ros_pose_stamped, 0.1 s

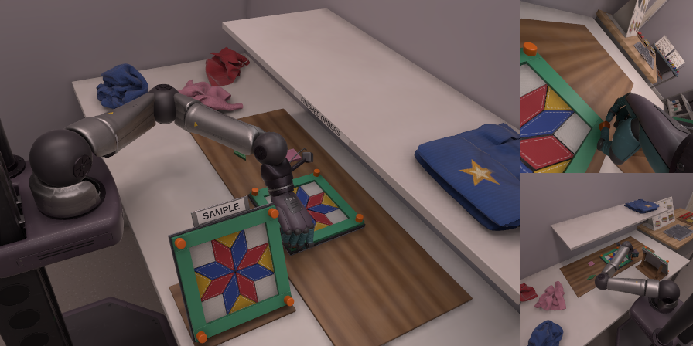R 500 -219 34, -8 -2 -100, 19 -98 0, 4, tips 18 33 106, 18 60 108, 6 44 69, -10 41 61, -21 40 56. Base. Camera 52 -810 851, 39 67 -64, 89 -45 7
pose: {position: {x: 0.5004, y: -0.2193, z: 0.0341}, orientation: {x: 0.994, y: 0.097, z: -0.041, w: 0.005}}
gripper: {position: 0.0042}
thumb: {thumb_x: 0.0179, thumb_y: 0.0327, thumb_z: 0.1058}
index: {index_x: 0.0180, index_y: 0.0602, index_z: 0.1081}
middle: {middle_x: 0.0064, middle_y: 0.0436, middle_z: 0.0690}
ring: {ring_x: -0.0098, ring_y: 0.0412, ring_z: 0.0615}
little: {little_x: -0.0211, little_y: 0.0396, little_z: 0.0558}
base: {forward: 0.0000, left: 0.0000, turn_left: 0.000}

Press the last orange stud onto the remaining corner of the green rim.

pose: {position: {x: 0.4989, y: -0.2204, z: 0.0366}, orientation: {x: 0.994, y: 0.096, z: -0.042, w: 0.005}}
gripper: {position: 0.0000}
thumb: {thumb_x: 0.0172, thumb_y: 0.0353, thumb_z: 0.1049}
index: {index_x: 0.0188, index_y: 0.0551, index_z: 0.1057}
middle: {middle_x: 0.0064, middle_y: 0.0437, middle_z: 0.0692}
ring: {ring_x: -0.0099, ring_y: 0.0412, ring_z: 0.0606}
little: {little_x: -0.0207, little_y: 0.0395, little_z: 0.0558}
base: {forward: -0.0001, left: 0.0001, turn_left: 0.000}
